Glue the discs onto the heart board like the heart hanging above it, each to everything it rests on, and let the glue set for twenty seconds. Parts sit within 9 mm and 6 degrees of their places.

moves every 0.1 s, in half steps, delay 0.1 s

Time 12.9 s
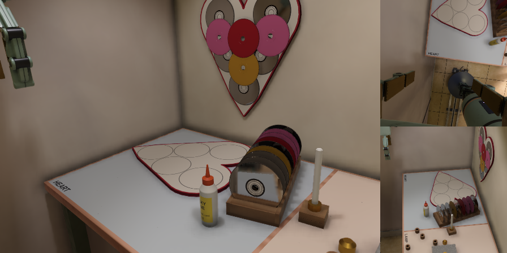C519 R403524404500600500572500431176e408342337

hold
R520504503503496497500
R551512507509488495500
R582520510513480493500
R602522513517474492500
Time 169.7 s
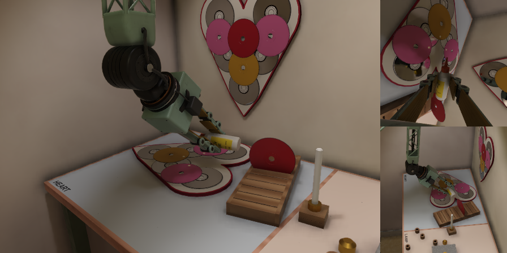C519 R511576439547569555536428559035e474400396

R497492448522502537500
R495494446522502537500
R495492446522502537500
R495494446522502537500
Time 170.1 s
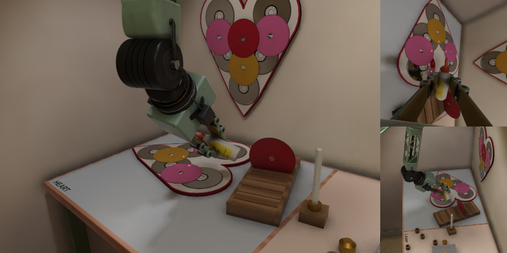C519 R510575428532570564555432548035e491398383

R498496446522502537500
R498494446522500537500
R497494445522500537500
R495494443522500537500
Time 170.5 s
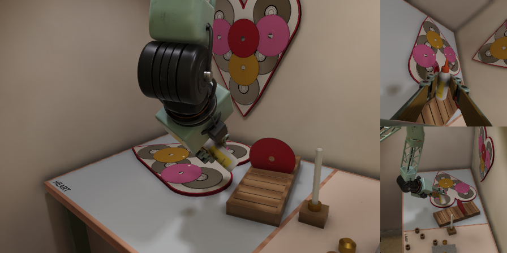C519 R510573417517566573572441536035e510401369

R494496445523502536500
R493498443523502536500
R488498442523502536500
R487500440523502539500
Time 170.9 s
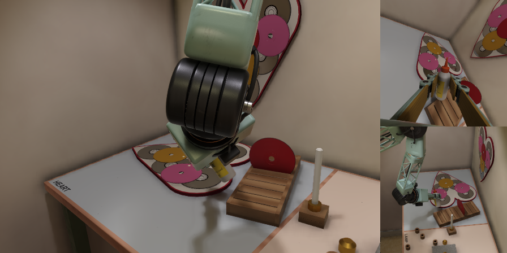C519 R508572405504558582586457527035e530409352

R483504442522502537500
R481510443523502536500
R483520447523502536500
R488532453523502536500
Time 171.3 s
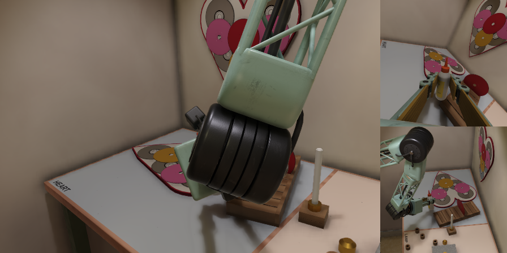C519 R505573394494545589595476519035e548424334

R498542463522502534500
R506546475519502531500
R507544487511500520500
R501536496
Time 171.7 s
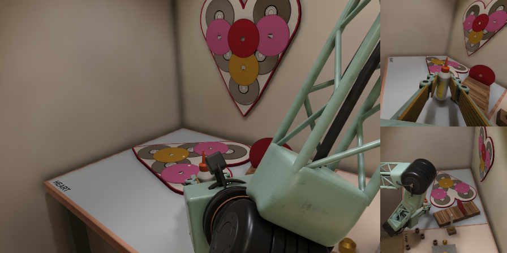C519 R504580386487528595599497515035e564450318

R500524500
R500516500499502499540
hold
hold
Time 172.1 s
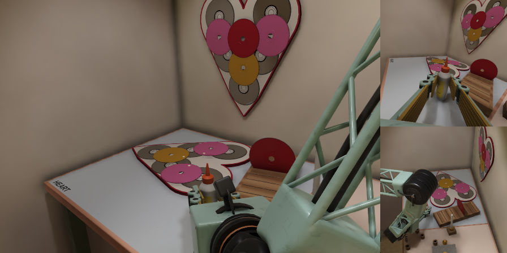C519 R504586385486525596599500515035e566458317

hold
hold
hold
hold
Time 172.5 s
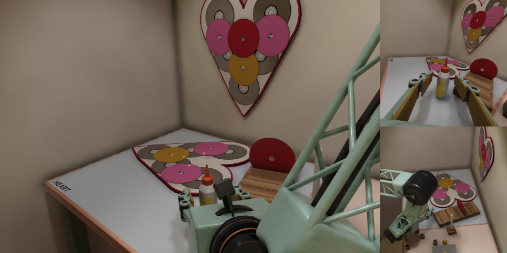C519 R504586385486525596599500515076e566458317

hold
R500474506493494496500
R498446513487486493500
R495430518486482491500
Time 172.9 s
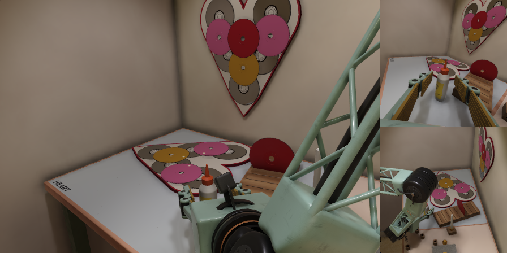C519 R504583386484528595599499517076e565455318

R498432521486482491500
R500432523486482491460
R505432526486480491460
R514438529486478491460
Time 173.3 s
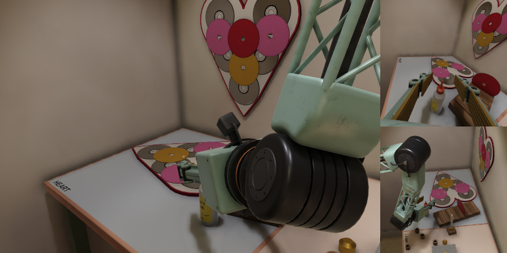C519 R504569390474539589595495530069e552425323

R523442530485478490460
R538450533483476488472
R556462535482474487500
R574478537480474485500
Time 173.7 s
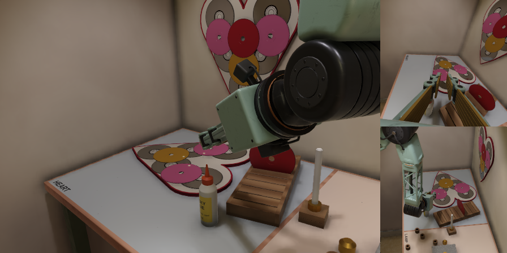C519 R510557397463550578588493546021e535399327

R581488538479474484500
R587498538479474484500
R591504540480476485500
R593510539480476485500
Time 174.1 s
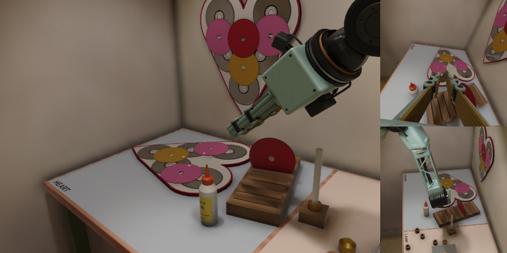C519 R527555404454565561576493565021e526391332

R591514540480476485500
R588520543481474483500
R583524545481474483500
R575524547481476483500
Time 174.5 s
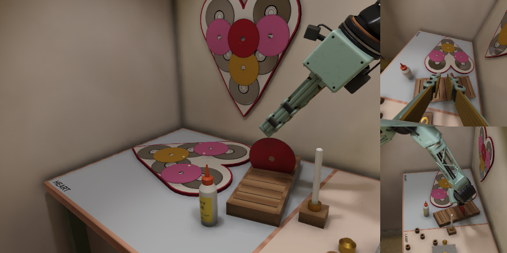C519 R546558412451577541561497579021e526397342

R568526545482476484500
R552524536485480487500
R535520528489484488500
R514512514
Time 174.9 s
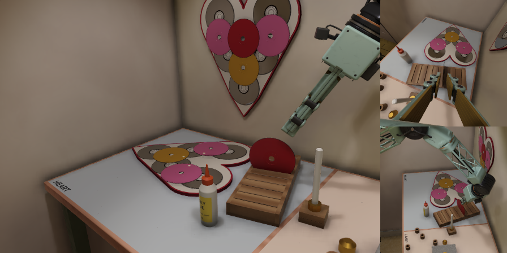C519 R560562421452585522547504588021e528408354

R501506504
hold
hold
R499502499500500500500
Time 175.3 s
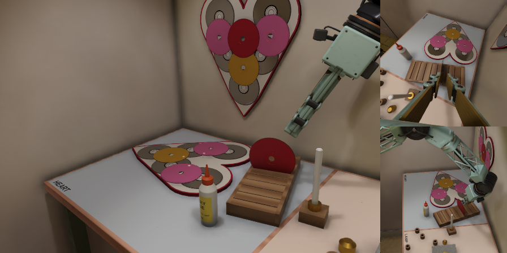C519 R561563422454587520545503589021e528410356

R499502499
R493510501
R483528505
R479540509
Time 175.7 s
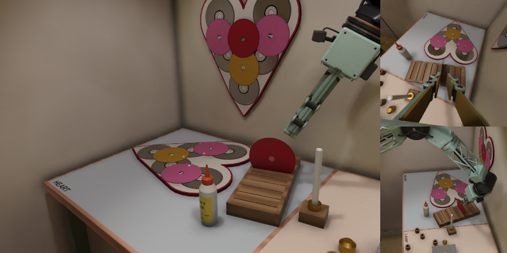C519 R560564422454587520545504589021e528410357

R479542509
R484530507500500500480
R489518503
R493508501
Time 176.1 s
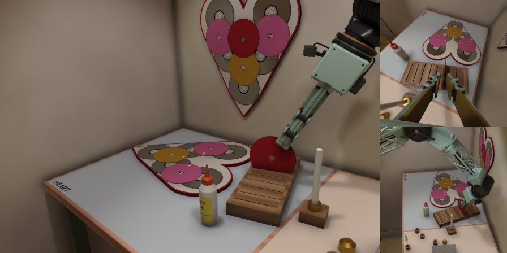C519 R556572424454586520545504589021e528414360

hold
hold
hold
hold
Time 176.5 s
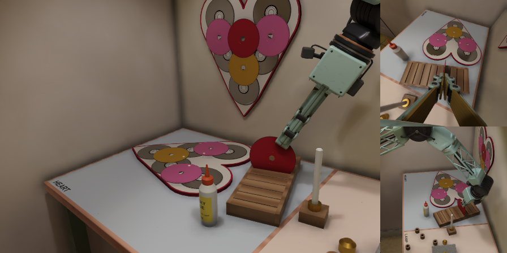C519 R555572424454587520545504589000e528414360

hold
R500480500
R501456501
R497424506
R491414508500502500500
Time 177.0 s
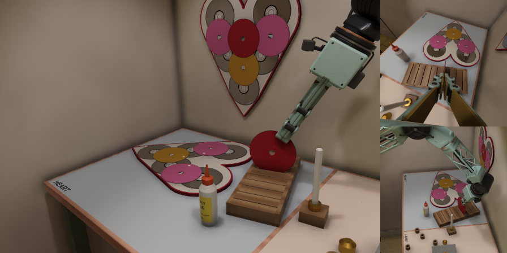C519 R556566424454587520545504589000e527411359

R480436511496514507500
R474468514493526515500
R471494519491534520500
R470502518491536520500
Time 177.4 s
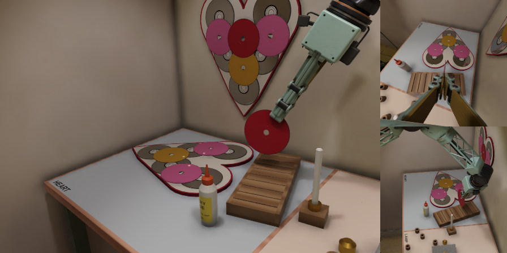C519 R551555427453585522556509583000e521402357

R467504518493536518500
R467506518494536517500
R467506518493536518500
R464508518491536517500
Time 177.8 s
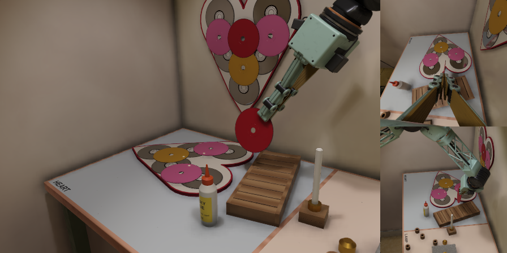C519 R545556430449581530573522565000e521402357

R464510518491536517500
R466510519493536515500
R466510519493534515500
R464510518491534517500
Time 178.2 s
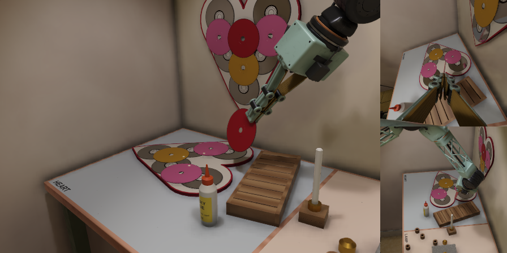C519 R537558434449577539584535542000e520402357

R463510519491536517500
R466510519491536517500
R466510519491534517500
R466512519491534517500
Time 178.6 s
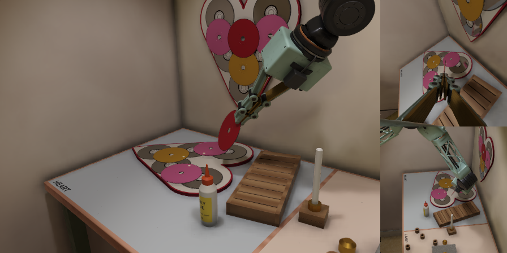C519 R530560438451574546587547517000e518400358

R464512518493536515500
R464510518493536515500
R464510518491536517500
R464510521491534517500
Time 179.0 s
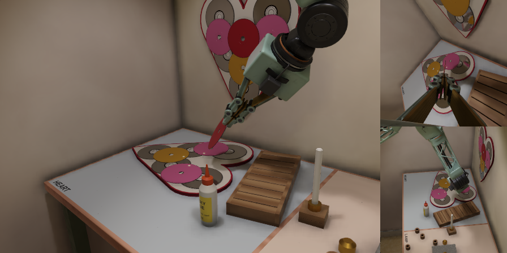C519 R522562442456571554582557492000e516399360

R466512519491534517500
R464510518491534517500
R466512519493534515500
R463512519493536515500
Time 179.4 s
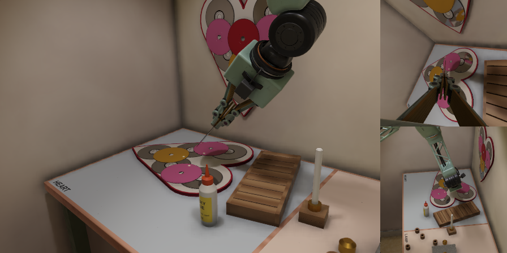C519 R515565446461570560569565469000e512398364

R466512516490536515500
R466512516491534517500
R466514519491534517500
R467514518491534517500
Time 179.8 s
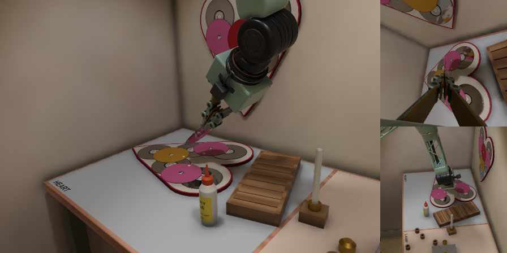C519 R508567450469570565551569449000e507397368

R466514516490534515500
R470514515491534514500
R474514514493530513500
R483510511496522510500
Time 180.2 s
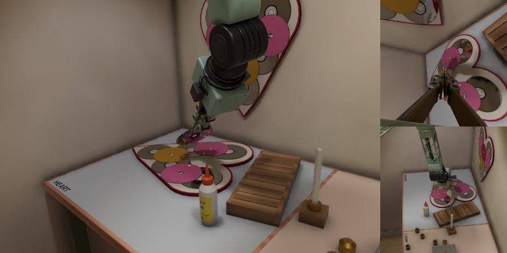C519 R501571454478571567528570434000e500396374

R491506505497512506500
hold
hold
hold
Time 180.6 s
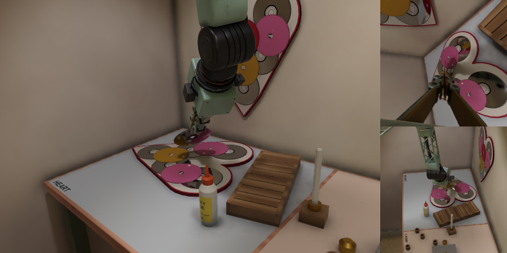C519 R500572455481572567520570431000e498396376

R500516500
R500532500
R501534501
R500522500500500500514
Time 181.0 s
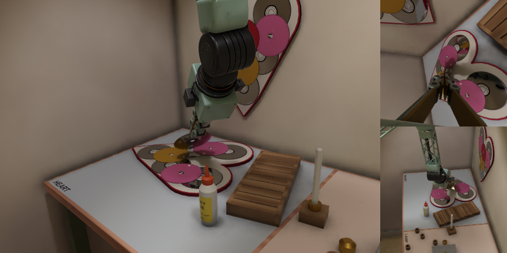C519 R500576455480572567520570431000e499399378

hold
R500502500
hold
hold
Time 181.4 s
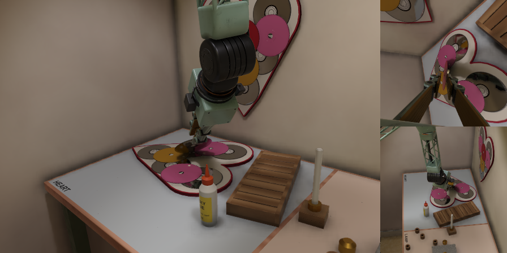C519 R500578455480572567520570431020e500402379

hold
R500504497
R505520485
R509540472
R511554468
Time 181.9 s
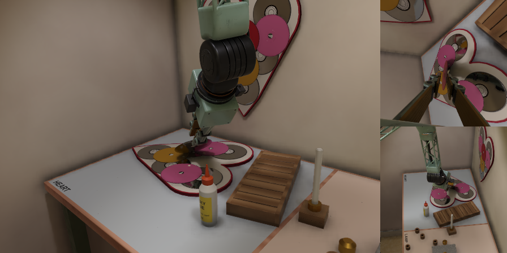C519 R500579453480572567521569431020e501403379

R508556473
R503550483
R503538489
R504520487
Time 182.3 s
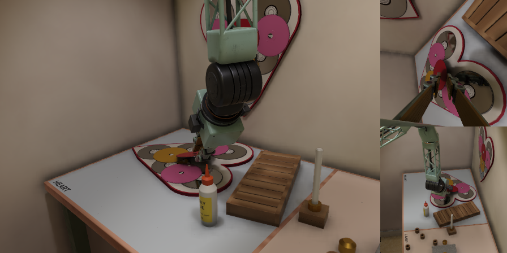C519 R502590448480571567520570432020e508412381

R506506483
R506498477
R505496479
R503490492
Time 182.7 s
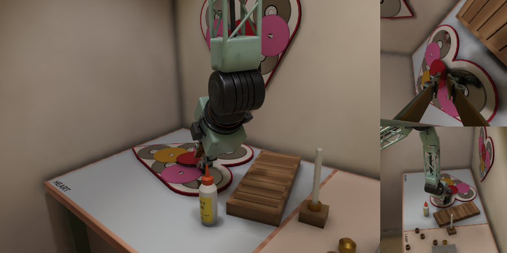C519 R503592445480572567520570431020e511414380

R497486511
R486488546
R477494577
R471502591
